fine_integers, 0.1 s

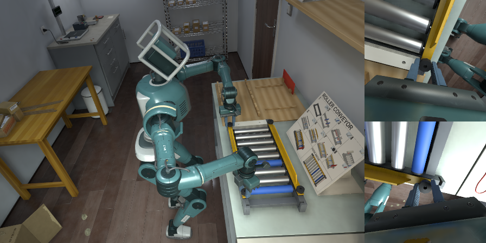R 373 -427 87, 0 1 -100, 47 -88 0, 29. L 373 29 87, 0 1 -100, -100 -9 0, 29. Base. Camera 224 -1063 972, -9 79 -61, 99 2 -12
37343,-42714,8720,-30430,-7628,-69,2879,37278,2888,8721,-23121,21190,91,2897,0,0,0

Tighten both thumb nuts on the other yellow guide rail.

37356,-42714,8828,-31379,152,54,1989,37271,2986,8834,-17141,26336,150,1996,3,-1,1
